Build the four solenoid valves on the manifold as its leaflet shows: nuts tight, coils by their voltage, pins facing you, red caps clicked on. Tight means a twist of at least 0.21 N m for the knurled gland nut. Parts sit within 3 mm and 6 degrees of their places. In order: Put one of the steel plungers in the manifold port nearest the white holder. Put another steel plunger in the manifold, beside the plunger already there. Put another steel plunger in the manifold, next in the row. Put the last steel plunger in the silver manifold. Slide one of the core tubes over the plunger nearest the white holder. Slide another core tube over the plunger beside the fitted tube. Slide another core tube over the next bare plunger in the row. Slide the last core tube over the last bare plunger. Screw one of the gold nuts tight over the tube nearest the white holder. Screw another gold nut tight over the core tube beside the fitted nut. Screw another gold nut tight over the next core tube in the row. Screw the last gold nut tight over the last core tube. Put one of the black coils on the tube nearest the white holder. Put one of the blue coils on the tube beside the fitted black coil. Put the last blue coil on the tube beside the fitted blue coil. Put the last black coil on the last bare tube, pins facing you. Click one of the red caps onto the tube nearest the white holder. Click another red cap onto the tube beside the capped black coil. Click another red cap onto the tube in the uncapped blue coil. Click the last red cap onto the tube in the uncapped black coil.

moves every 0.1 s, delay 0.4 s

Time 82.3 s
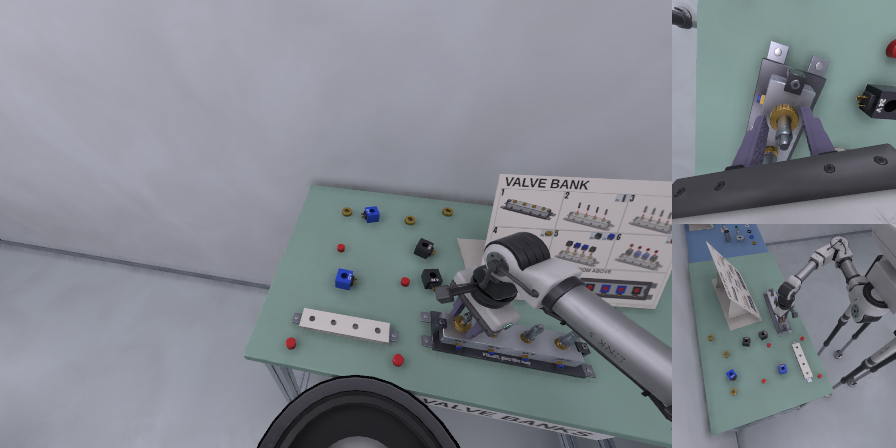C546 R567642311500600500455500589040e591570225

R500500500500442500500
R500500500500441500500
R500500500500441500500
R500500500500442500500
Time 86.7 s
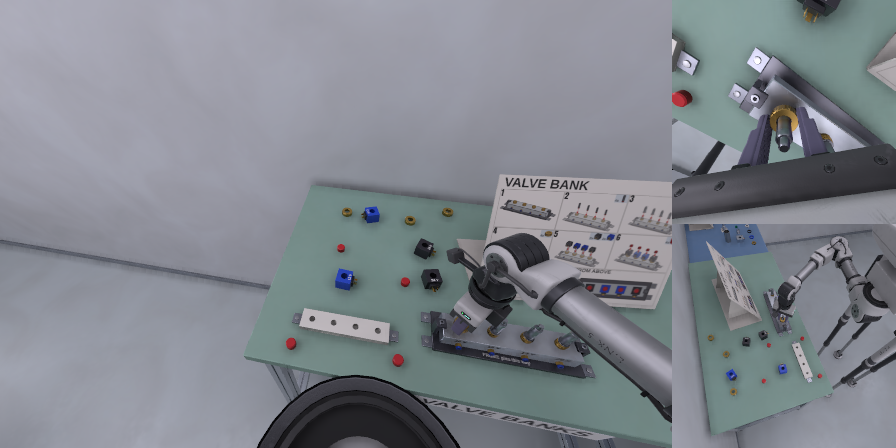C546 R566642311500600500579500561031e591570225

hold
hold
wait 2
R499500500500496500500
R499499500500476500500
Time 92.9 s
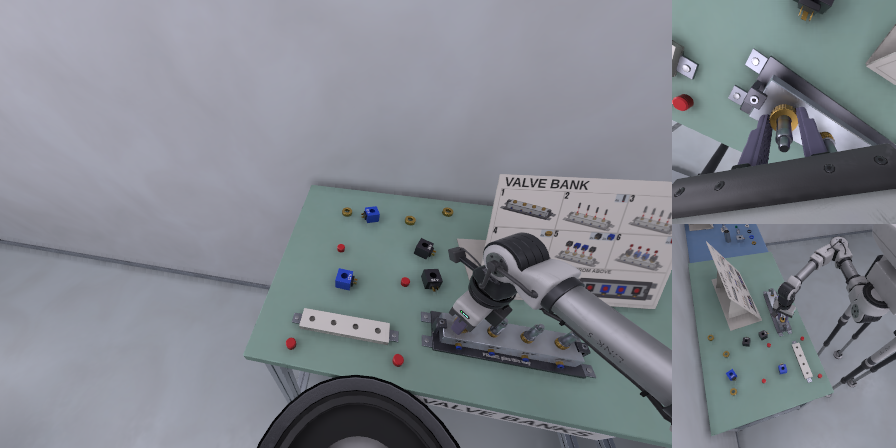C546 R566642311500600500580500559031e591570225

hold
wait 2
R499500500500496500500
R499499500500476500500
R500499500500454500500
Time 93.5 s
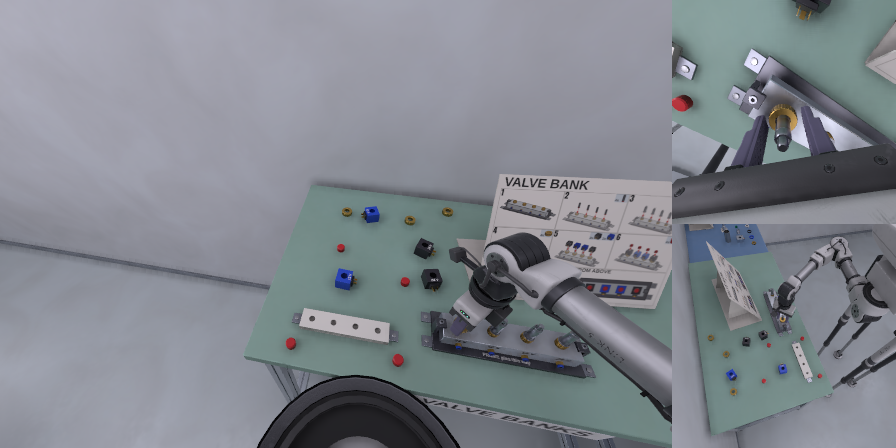C546 R567642311500600500581500559041e591570225

R500499500500444500500
R500500500500442500500e500502501
R500500500500441500500
R500500500500441500500
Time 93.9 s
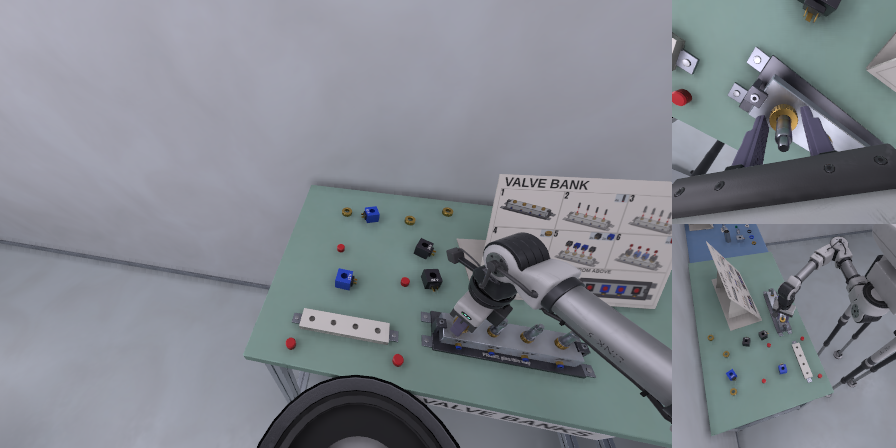C546 R566642311500600500572500570040e591570225

R500500500500442500500e500502500
R500500500500442500500
R500500500500442500500
R500500500500442500500
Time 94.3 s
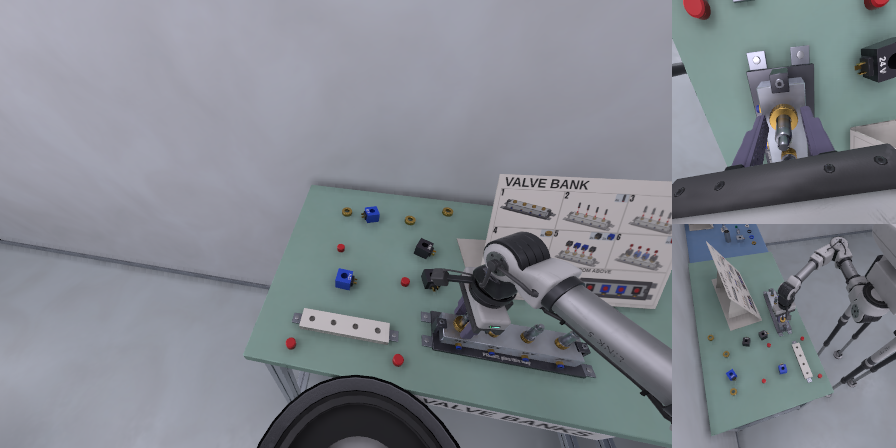C546 R566642311500600500496500600040e591570225

R500500500500442500500
R500500500500441500500e500503500
R500500500500441500500
R500500500500442500500
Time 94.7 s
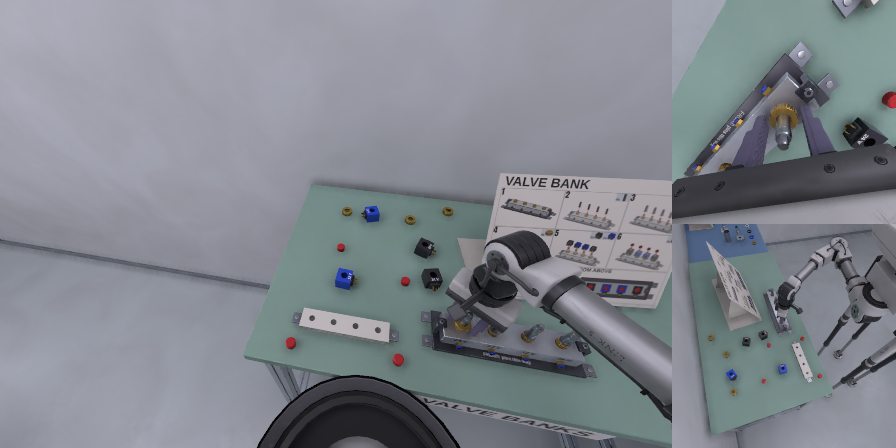C546 R566641311500600500422500562040e591570225

R500500500500442500500
R500500500500442500500
R500500500500442500500
R500500500500442500500
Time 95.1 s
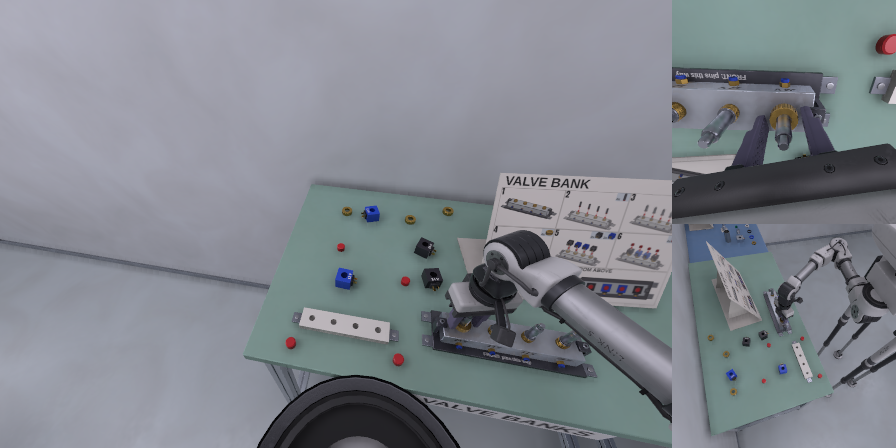C546 R566641311500600500402500481040e591571226

R500500500500441500500e500503500
R500500500500441500500
R500500500500442500500
R500500500499446500480
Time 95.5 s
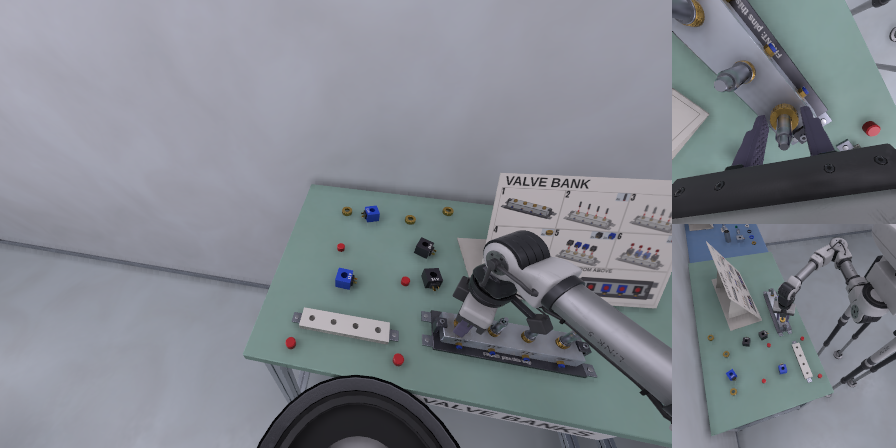C546 R566641311500600500449500414040e591570225

R500500500499465500500
hold
hold
R500500500500504500500
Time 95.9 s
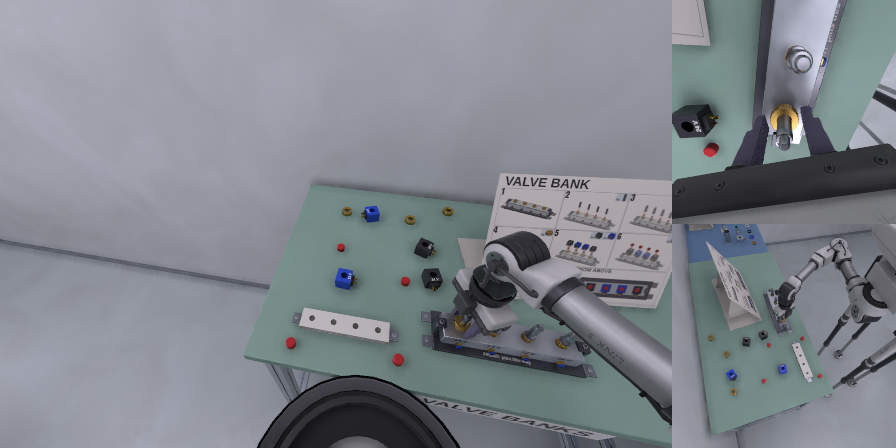C546 R566641311500600500532500405040e591571225

R500500500500522500500e500503500
R500500500500542500500
R500500500500552500500
R500500500501554500500
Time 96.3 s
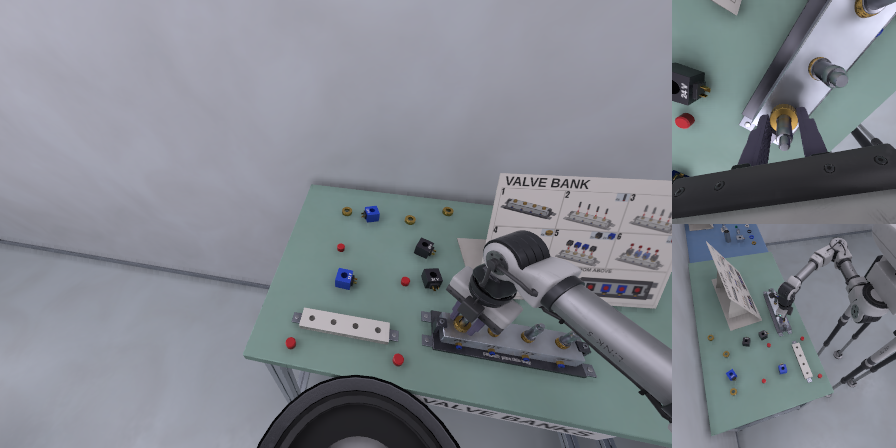C546 R566641311500600500560499420031e591571226

R500500500501555500500e500503498
R500500500500555500500
R500500500500554500500
R500500500500554500500
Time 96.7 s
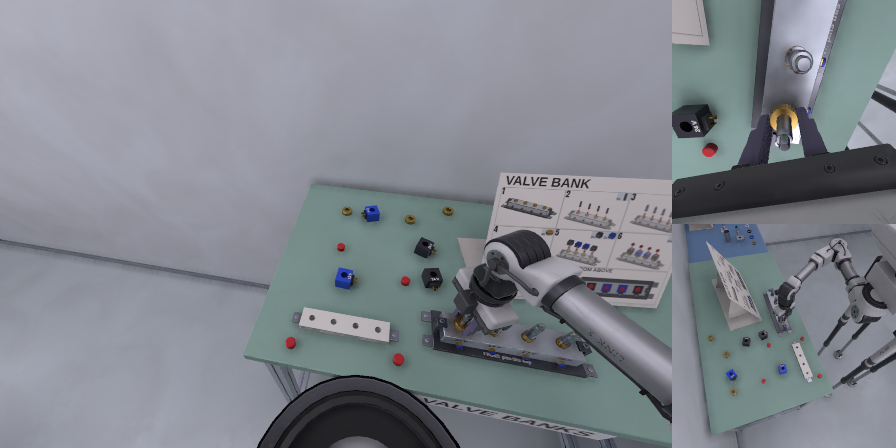C546 R566641311500600499513499401031e591571225

R500500500500554500500
R500500500500554500500
R500500500500554500500
R500500501500555500500e500501501
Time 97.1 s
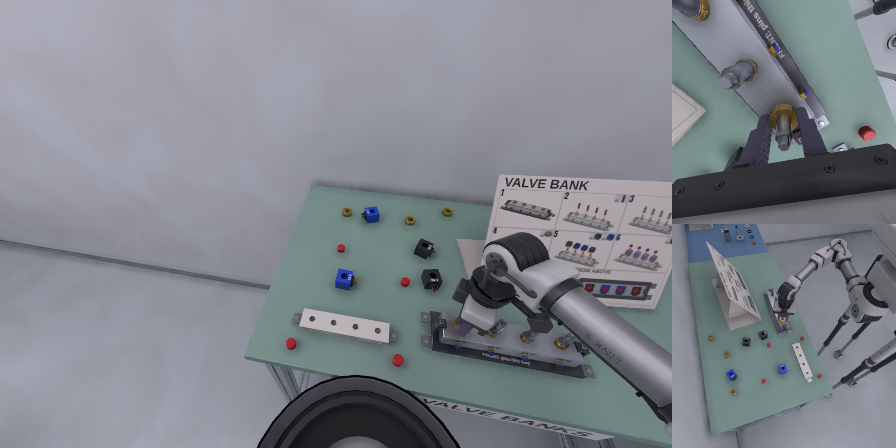C546 R566642311500600500438500422031e591572225

R500500501500555499500
R500500500500554499500
R501500500500554499500
R501500500500554500500e500501499
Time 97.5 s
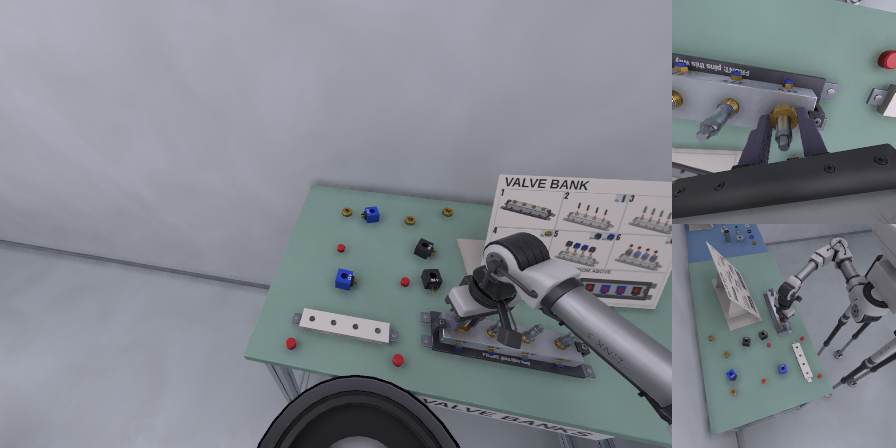C546 R566642311500600500401500489031e591571225

R501500500500554500500
R501500500500551500500
R500500500500533499500
hold
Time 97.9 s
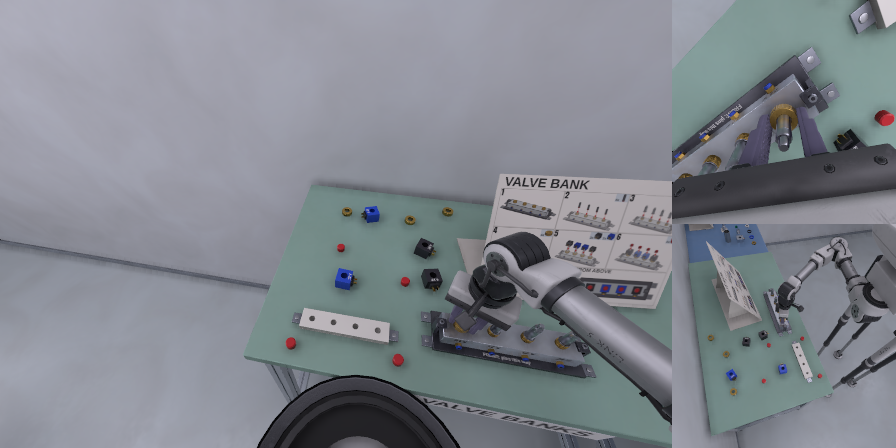C546 R566642311500600500423500564031e591571225

hold
R501500500
R501500500500503500500
R501500500500518500500
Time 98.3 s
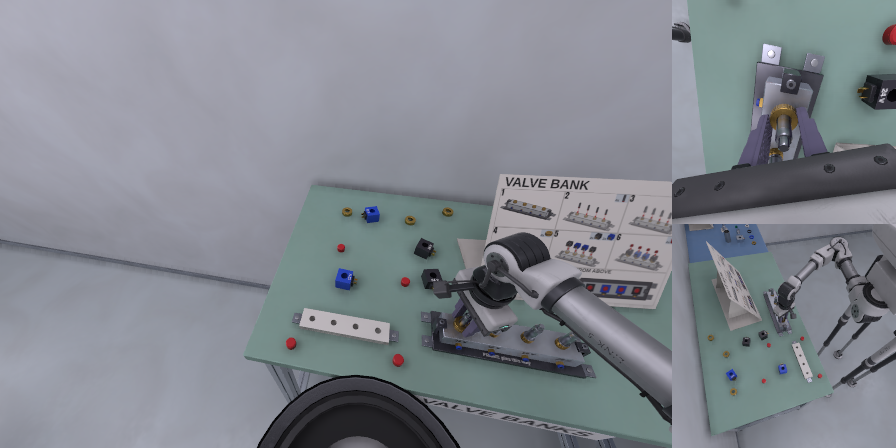C546 R566642311500600500479500598031e591571225

R501500500500534500500e500502500
R501500500500543500500
R501500500500542500500
R500500500500527500500
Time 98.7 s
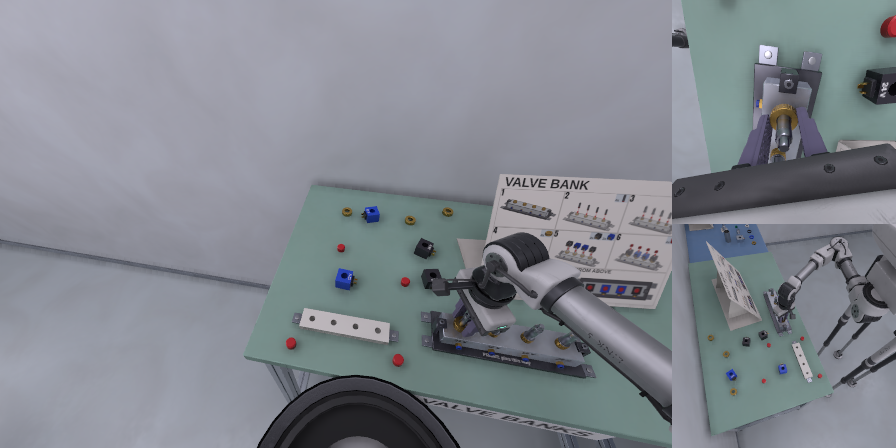C546 R566642311500600500485500599031e591570225

hold
hold
hold
R499500501500510500500
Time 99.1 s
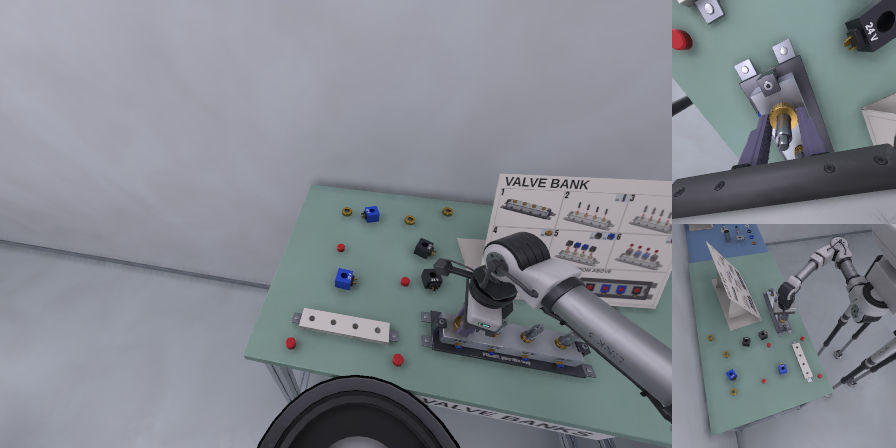C546 R567642311500600500541500591030e591570225

R499500501500517500500
R500500501500513500500
hold
hold
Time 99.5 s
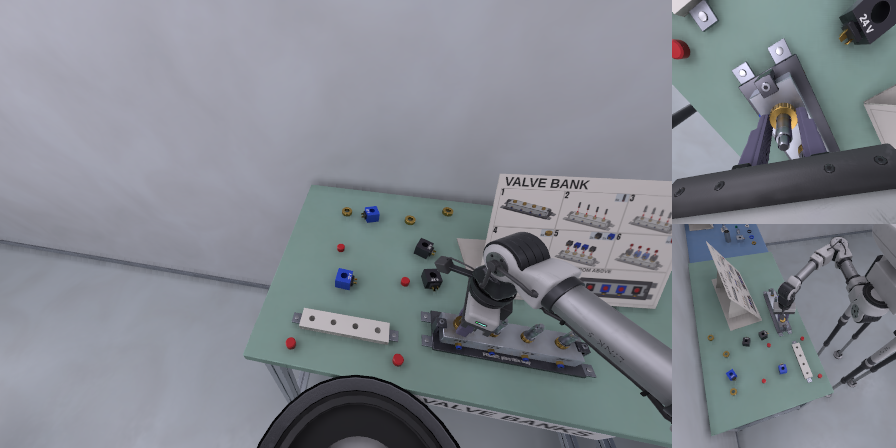C546 R567642311500600500544500590030e591570225

R500500500501511500500
R500500500501518500500
R500500500500514500500
hold
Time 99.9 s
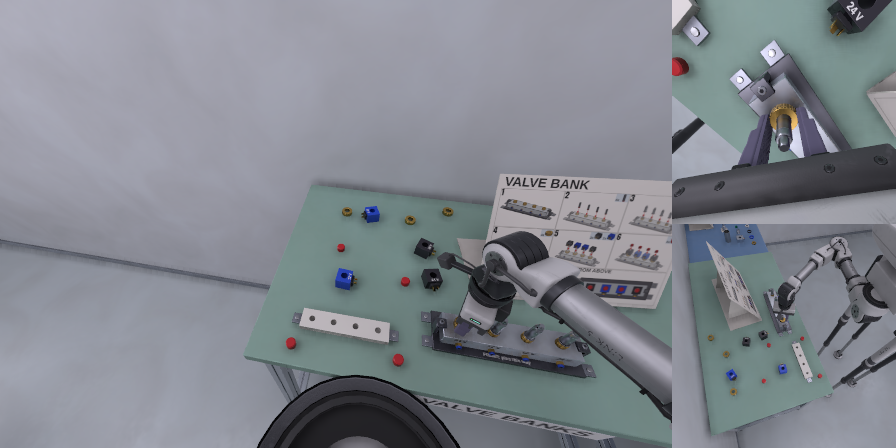C546 R567642311500600499556500583030e591570226

R500500500500502500500
hold
R500500500500501500515
hold
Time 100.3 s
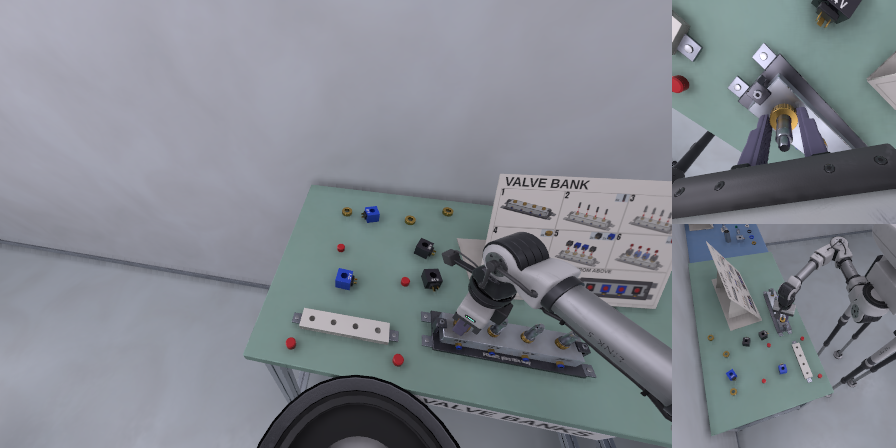C546 R566642311501600500568500573031e591570225

hold
hold
hold
hold
R500485500
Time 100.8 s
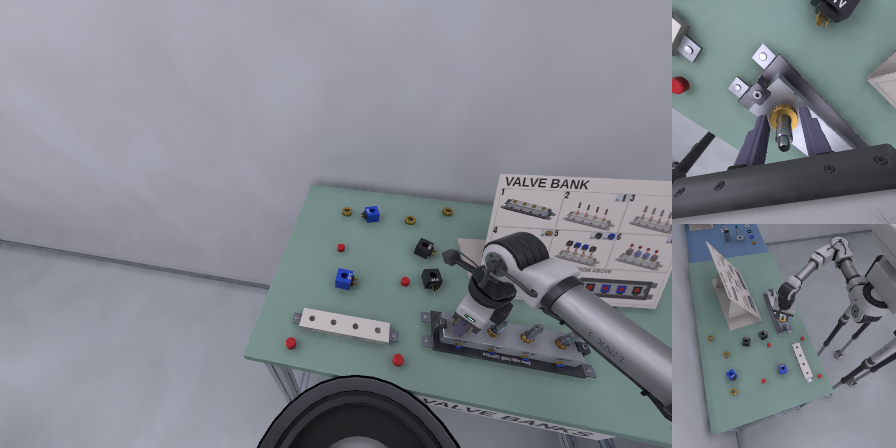C546 R566642311500600500569500572044e591570226

R500470500500500501508
R499462501e497484499
R497464505500498500500e499487503
R486474523500490500500
R474487541500482500500
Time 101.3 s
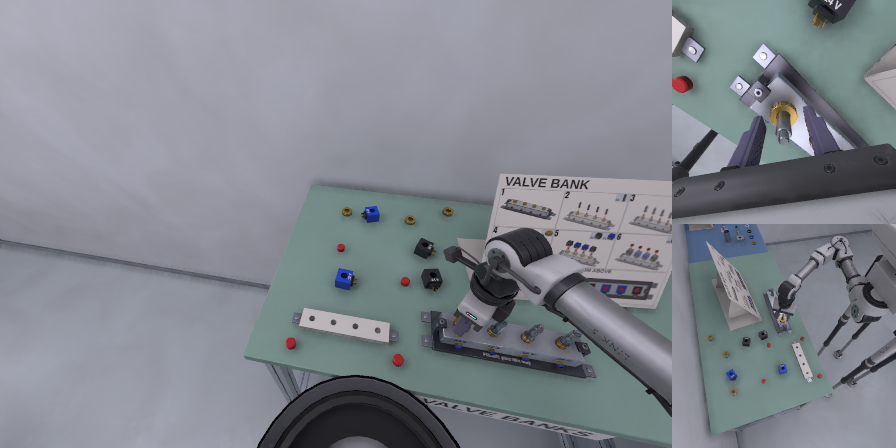C546 R566638311500600500569500572046e591568225

R468498552500478500500
R467505555500477500500
R467508555500478500500
R467509554500479500500
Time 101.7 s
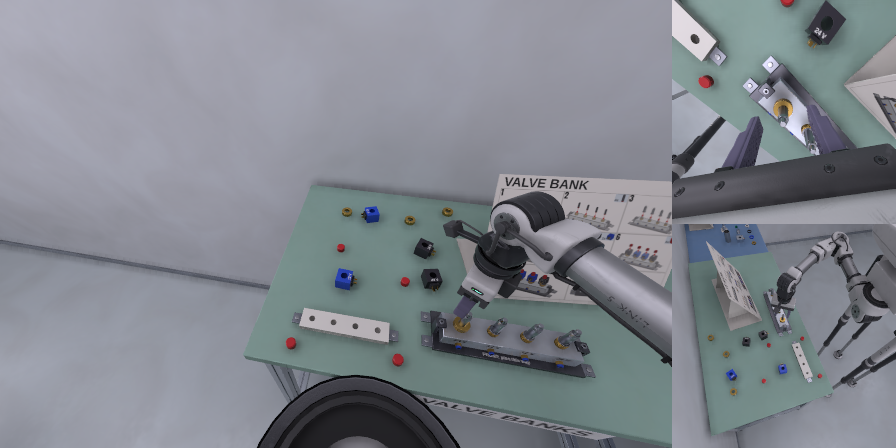C546 R563625318500600500562500579054e591563229

R468509555500480500500
R468510555501481500500e483512563
R468511555501481500500
R468512554501481500500
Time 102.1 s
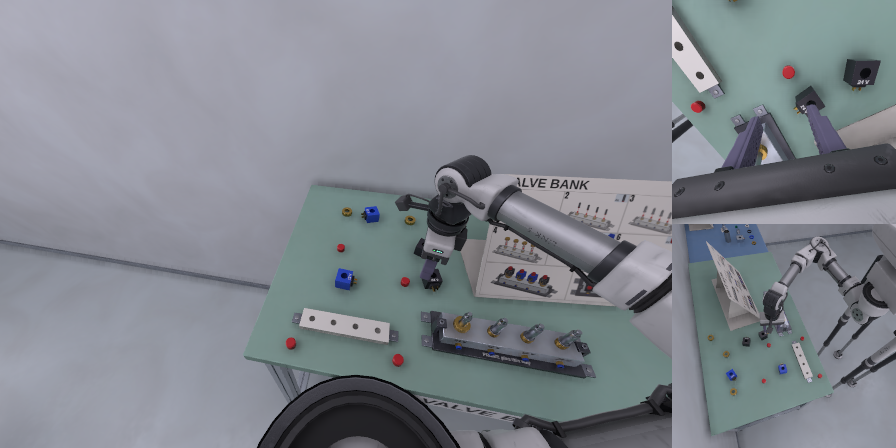C546 R549627341500600499533501594054e592563258

R469511554501481500500
R469511554500481501500
R469512555500481500500
R469512555501481500500
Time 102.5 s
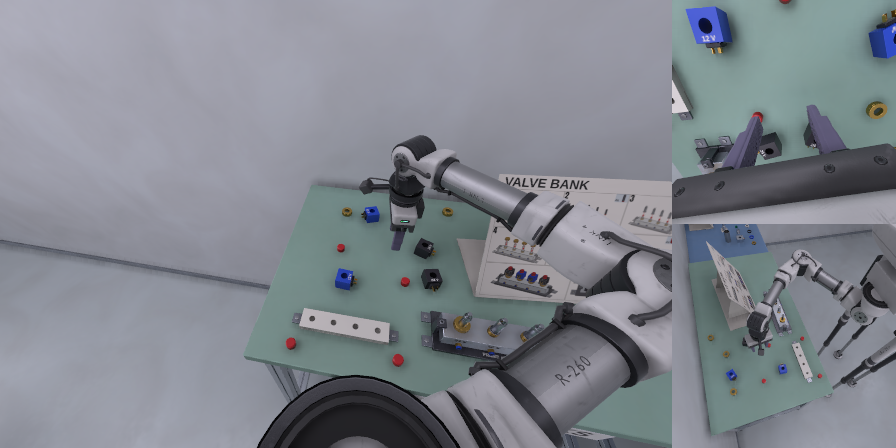C546 R535631364500600499505501600054e585567285

R469513554501481500500
R471514552501482500500
R476512545501485500500
R483509534501488500500
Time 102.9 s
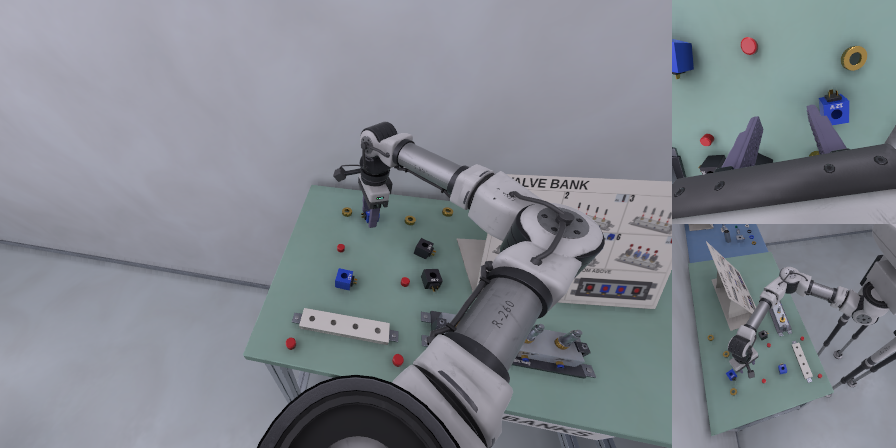C546 R521635387500600499477501597054e570571308

R492505519
R499502507501498500500
R502501501
hold
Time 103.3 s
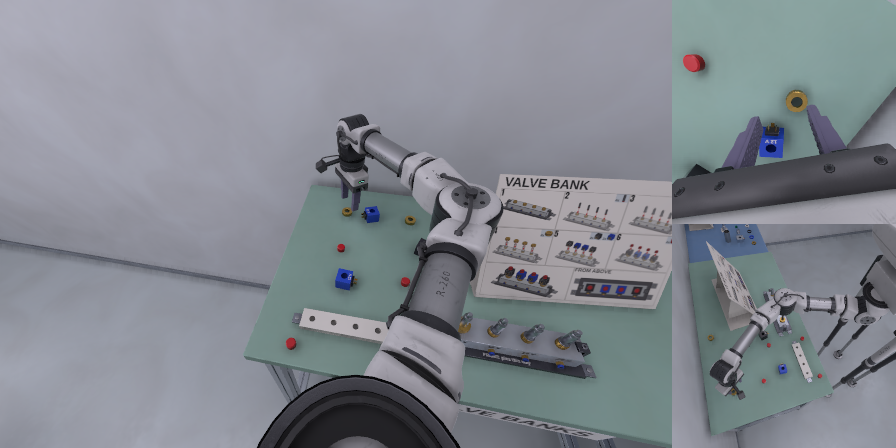C546 R510640407500600499454501589054e550576325

hold
hold
hold
R501500500
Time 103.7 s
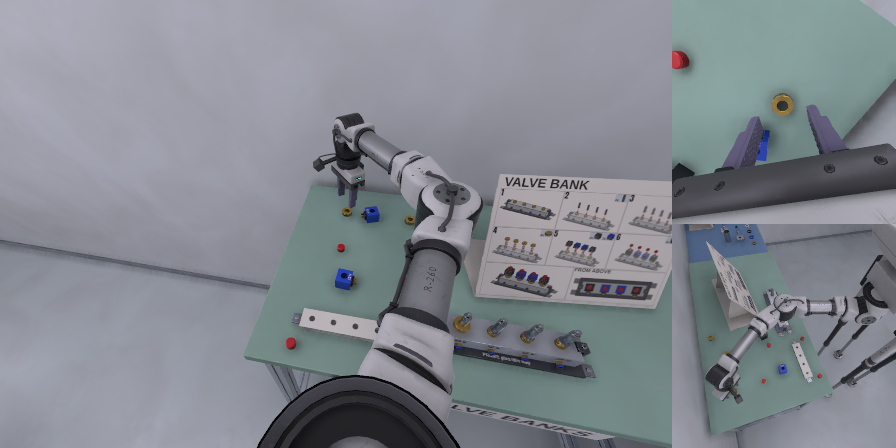C546 R508641411500600499451501587054e544577328

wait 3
R500513499
R501527499
R501532499
R501527499
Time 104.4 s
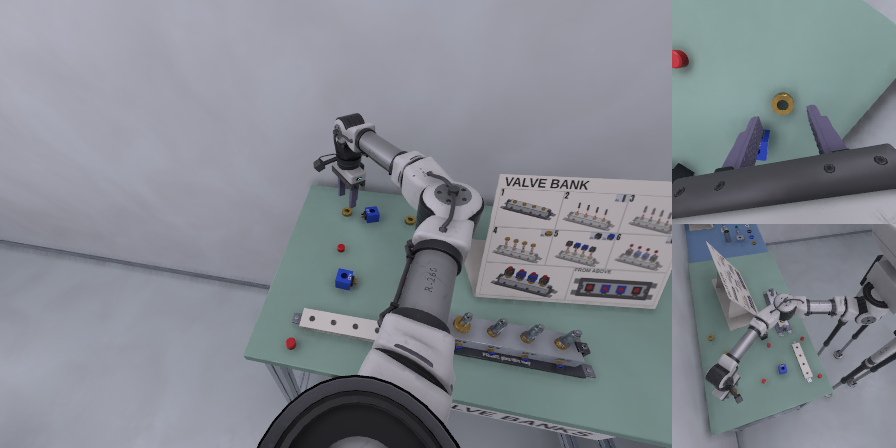C546 R509641411500600499451500587054e545577328

R500516499
hold
hold
R500500500500500500466
